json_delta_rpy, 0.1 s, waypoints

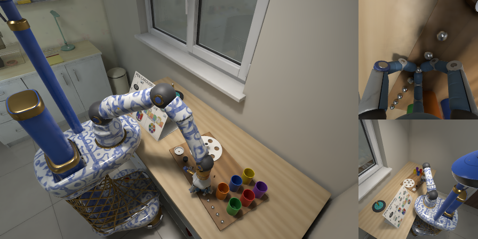R 296 -445 750, 0 0 -100, 98 -19 0, 11, tips 0 -13 131, 12 7 131, -11 6 131. Base. Camera -57 -713 1675, 45 56 -70, 78 -62 0

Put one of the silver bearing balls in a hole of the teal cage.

{"arm": {"position": {"x": -0.1, "y": 0.6, "z": -2.0}, "rotation": {"roll": 0.2, "pitch": -0.1, "yaw": 0.2}, "grip": 0.00, "thumb": {"thumb_x": 0.0, "thumb_y": 5.9, "thumb_z": -2.6}, "index": {"index_x": -9.0, "index_y": -4.7, "index_z": -4.6}, "middle": {"middle_x": 6.5, "middle_y": -3.7, "middle_z": -3.8}}, "base": {"forward": 0.3, "left": -0.4, "turn_left": 0.0}}
